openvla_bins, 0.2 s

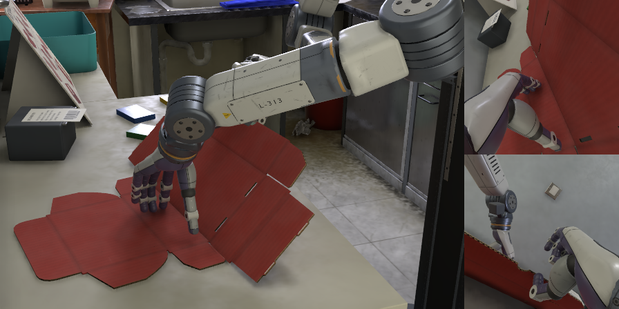R 9 -79 1138, -70 70 -13, -52 -62 -58, 28, tips 15 18 106, 16 78 107, 6 44 74, -10 40 66, -22 39 60. L -90 96 1071, 4 95 31, 52 24 -82, 96, tips 15 12 123, 21 -106 124, 3 -107 125, -13 -107 122, -28 -104 102. Base. Camera 1311, 0 -92 -39

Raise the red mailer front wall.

112 118 114 125 126 132 77 128 127 128 128 128 128 128 128 128 128 128 128 128 128 128 128 128 128 128 128 128 255 128 128 128 128 128 128 128 128 127 128 128 128 128 128 128 128 128 128
